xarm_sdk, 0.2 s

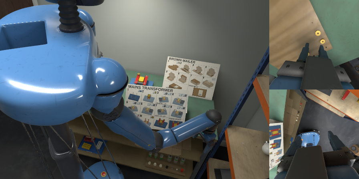R 590 -241 1027, 0 0 -100, 0 -100 0, 94. L 227 601 961, 0 -1 -100, 12 -99 1, 36. Base. Camera -17 -650 1936, 31 69 -65, 93 -38 4
right.set_servo_cartesian([590.0, -241.3, 1027.4, -180.0, 0.0, 0.0])
right.set_gripper_position(850)
left.set_servo_cartesian([227.4, 601.0, 961.0, 179.6, -0.2, 7.1])
left.set_gripper_position(327)
base.move(0.0, 0.0, 0.0)

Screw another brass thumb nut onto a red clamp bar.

right.set_servo_cartesian([590.2, -241.4, 1027.3, -180.0, 0.0, 0.0])
left.set_servo_cartesian([172.9, 607.0, 941.7, 180.0, 0.2, 25.1])
base.move(0.1, 0.2, 0.0)
